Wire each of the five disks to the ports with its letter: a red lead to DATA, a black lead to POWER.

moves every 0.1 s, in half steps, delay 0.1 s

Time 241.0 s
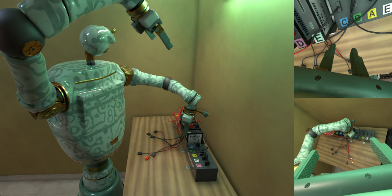C520 R513505407552569550544528415110e435496336 L552632456492600505454500411032e532573522

L488506513495464488500
L488506513495464488500
L488508513497464489500
L489510515498462487500
L489510515500462487500
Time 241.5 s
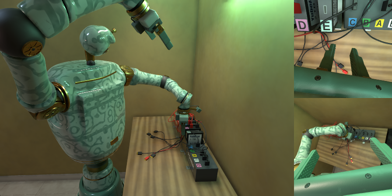C520 R513505407552569550544528415110e435496336 L549633460502600500482500402032e528572530

L487510515500464487500
L487510515500464487500
L488512517502464488500
L490512520504462489500
L488512519504462489500
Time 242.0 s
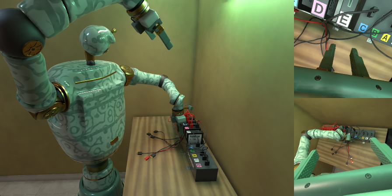C520 R513505407552569550544528415110e435496336 L546636464513599502516500401032e525572533

L487512521504464487500
L486512523506464487500
L486512525506462489500
L486512525506462489500
L483512528507464490500
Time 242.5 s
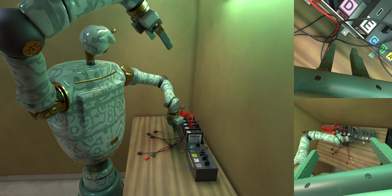C520 R513505407552569550544528415110e435496336 L543639469521597512548500412032e524574534

L482512532507464490500
L481512540509462490500
L481512548509462492500
L476514555509464492500
L474514561511464493500
